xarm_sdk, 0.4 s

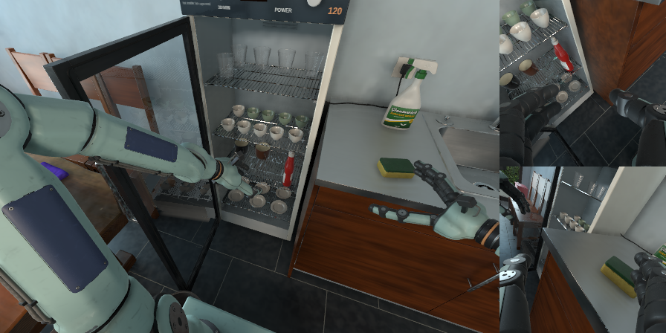R 571 -230 442, 66 72 -23, 75 -57 34, 152, tips 0 -92 177, 15 90 178, -15 90 178. L 558 210 342, 63 -35 -70, -60 -78 -15, 77, tips 0 53 176, 15 -46 178, -15 -46 178. Camera 49 28 898, 70 25 -68, 33 -94 0
right.set_servo_cartesian([571.2, -229.8, 441.9, 123.9, -65.6, 106.2])
right.set_gripper_position(850)
right.move_thumb(0.0, -91.8, 176.7)
right.move_index(15.2, 90.1, 178.2)
right.move_middle(-15.2, 90.1, 178.2)
left.set_servo_cartesian([558.2, 210.4, 341.8, -167.5, -44.4, -46.5])
left.set_gripper_position(427)
left.move_thumb(0.0, 53.0, 176.5)
left.move_index(15.2, -46.0, 178.4)
left.move_middle(-15.2, -46.0, 178.4)

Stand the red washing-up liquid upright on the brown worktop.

right.set_servo_cartesian([571.0, -229.8, 441.9, 123.8, -65.6, 106.3])
left.set_servo_cartesian([570.5, 202.1, 325.5, -169.0, -44.3, -44.4])
left.set_gripper_position(363)
left.move_thumb(0.0, 49.2, 176.7)
left.move_index(15.2, -46.8, 178.4)
left.move_middle(-15.2, -46.8, 178.4)
